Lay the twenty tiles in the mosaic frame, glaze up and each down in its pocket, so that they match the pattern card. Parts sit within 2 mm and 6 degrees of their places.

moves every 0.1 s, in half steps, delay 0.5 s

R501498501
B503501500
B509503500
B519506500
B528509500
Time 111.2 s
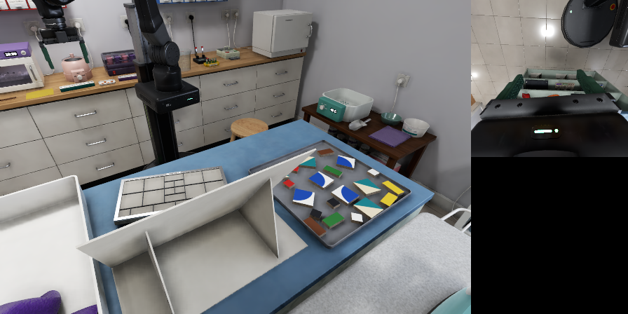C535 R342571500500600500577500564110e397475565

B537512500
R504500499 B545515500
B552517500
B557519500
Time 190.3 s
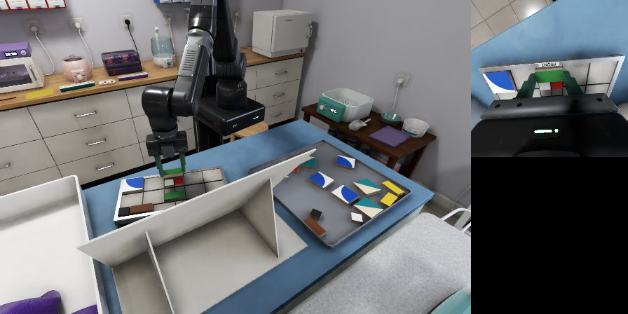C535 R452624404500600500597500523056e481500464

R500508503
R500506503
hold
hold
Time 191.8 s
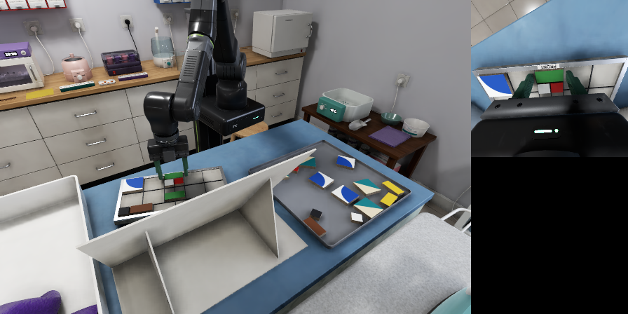C535 R453628404500600500597500523067e481502462

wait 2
R500492503500500500506
R503484503
R516474502500498500500
R532468502500496500500
R561476503500492500500
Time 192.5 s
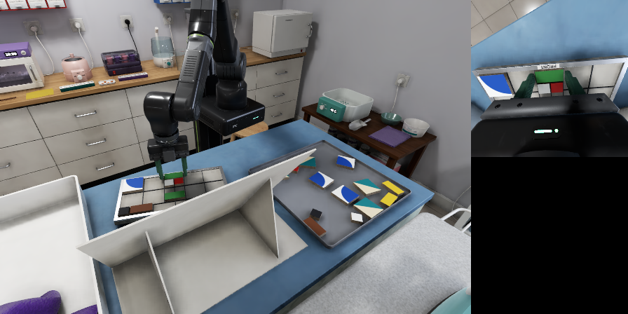C535 R453628404500600500597500523062e481502462

R586490503500490500500
R602498502500488500500
R606498501500488500500
R606498501500488500500
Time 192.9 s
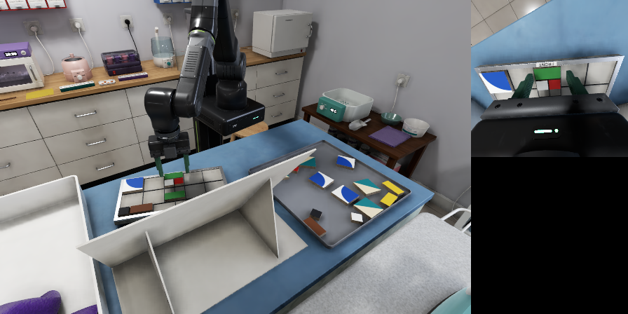C535 R455624404500600500597500524067e482500463

R606498504499488499500
R606498504499488499500
R606498504500488500500
R606500501500488500500
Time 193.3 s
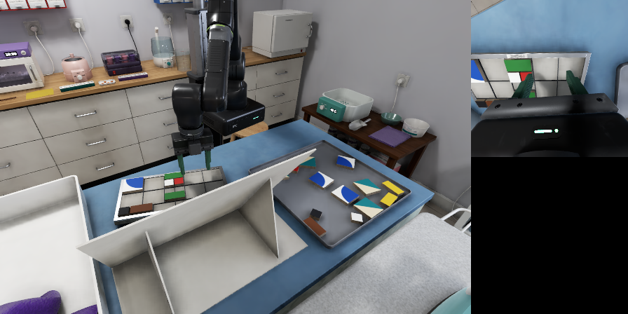C535 R473622404500600500595500532068e491497466

R605500502499488499500
R606498504500488497500
R606496504501488499500
R605498502500488500500
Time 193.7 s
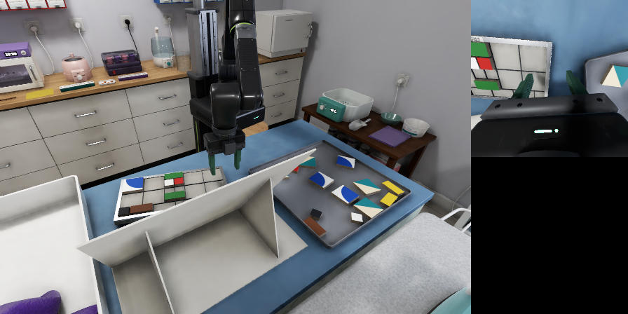C535 R496622404499600500592501540068e503496467

R605498502499488499500
R606498504499488499500
R606500504500488500500
R605502502500488500500
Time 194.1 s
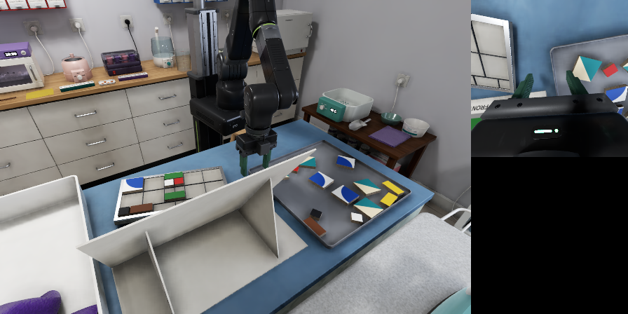C535 R519622404500600500588500548068e515497469

R603506501500488497500
R598514501500488497500
R586520503500490500500
R558516503500492500500
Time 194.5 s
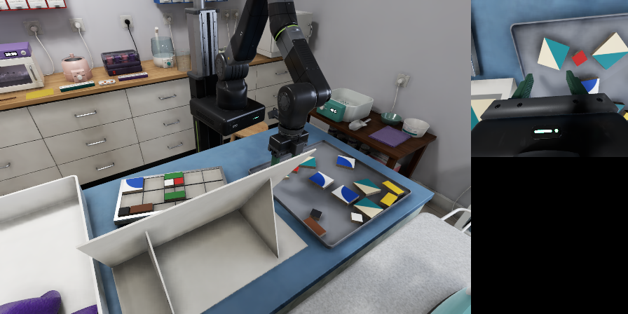C535 R542622404499600500583501556068e527499470

R530508502
R510502502
hold
hold
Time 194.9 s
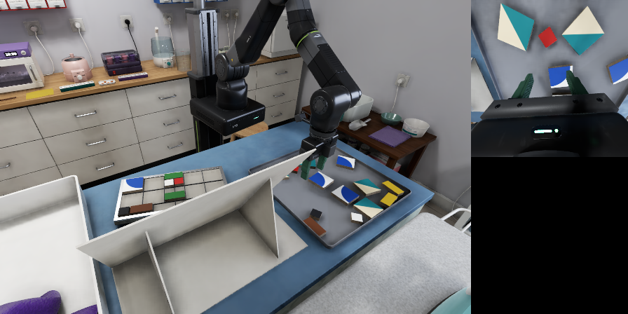C535 R563625404500600500578500563068e538504470

hold
hold
hold
R497498500
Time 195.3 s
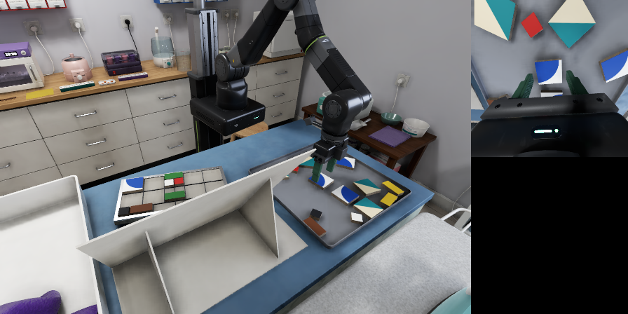C535 R570627405500600500576500565068e543507470

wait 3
R499506501500498500500
R500514503
R500516503
R500516503
R499512501
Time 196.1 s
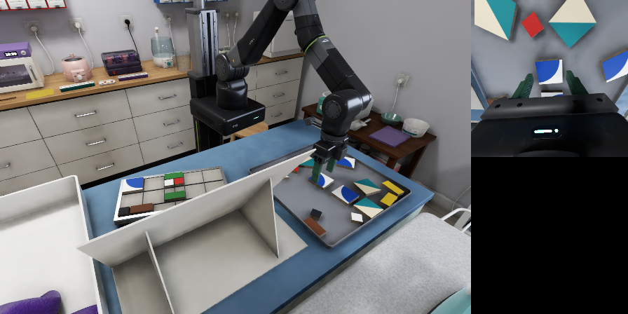C535 R569626404500600500576500565068e543507470

R499508501
hold
hold
R500498500500500500486
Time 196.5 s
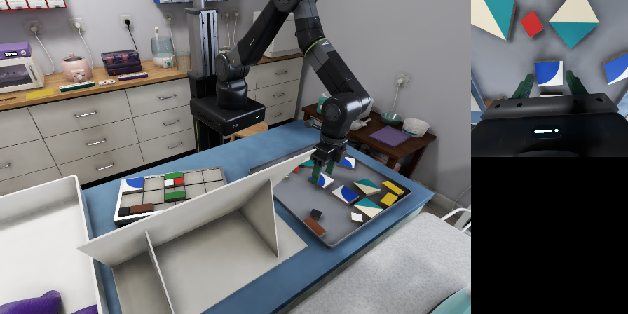C535 R569629404500600500576500565068e544509469

hold
hold
hold
hold
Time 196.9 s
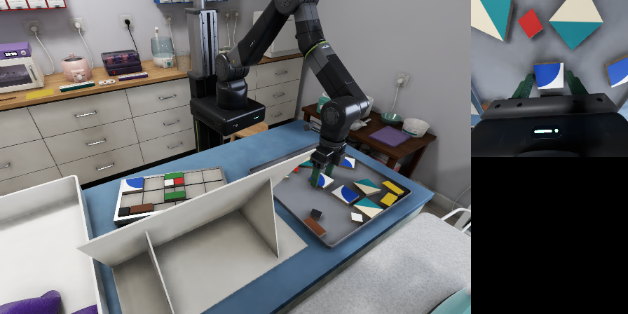C535 R569631404500600500576500565068e544510468

R500498503499500499496
hold
R500498503500500500500
hold
R499498501
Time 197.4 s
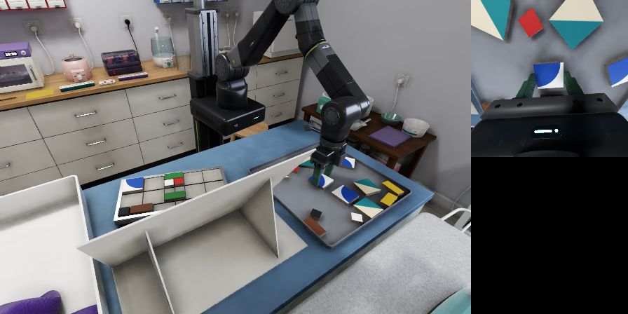C535 R569631404500600500576500565057e544510468

R499496501500500500490
R499488501
R499476501
R491458503
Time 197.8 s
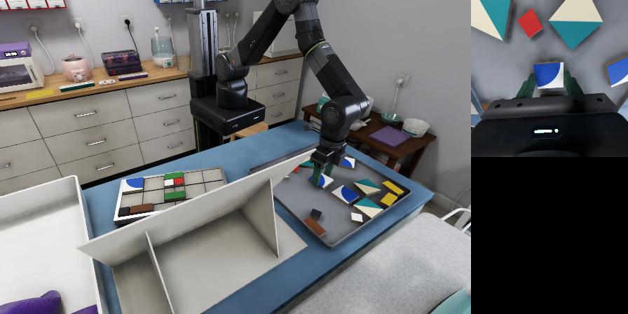C535 R569631404500600500576500565057e544510468

R477448505500502500500
R449458505500506500500
R421478504500508500500
R400492499500510500500
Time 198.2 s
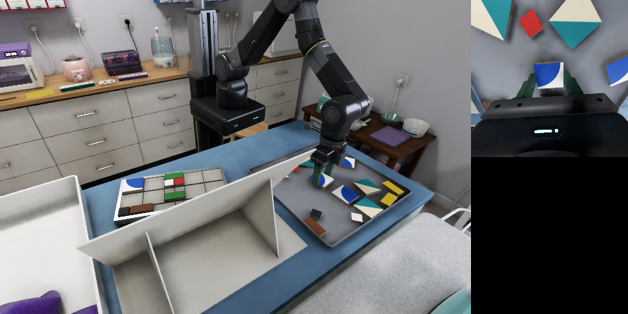C535 R569630404500600500576500565056e544509468

R391498496500510500500
R387498492500510500500
R387498489499510501500
R388498488500510503500
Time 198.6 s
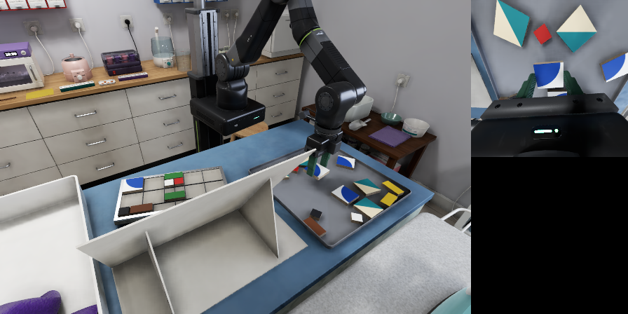C535 R562621405500600500578500563056e539503472

R390498486501510501500
R390498484500512500500
R389498482499512501500
R390498481499510501500
